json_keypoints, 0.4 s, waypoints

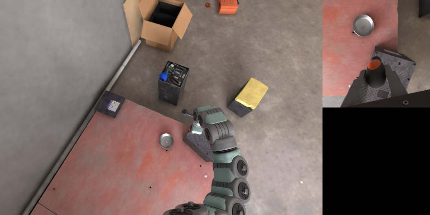R 388 -283 400, 0 0 -100, 77 -63 0, 34. Base. Head -26 69. Camera 270 -24 1287, 33 -16 -93, -43 -90 0
{"arm": {"points": [387.7, -283.3, 519.8, 367.0, -266.1, 399.8, 408.8, -300.2, 399.9]}, "base": [0.0, 0.0, 0.000], "head": [-0.449, 1.198]}

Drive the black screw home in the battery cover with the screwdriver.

{"arm": {"points": [388.9, -284.2, 519.5, 367.9, -287.8, 399.3, 412.0, -280.9, 399.7]}, "base": [0.1, 0.0, 0.000]}
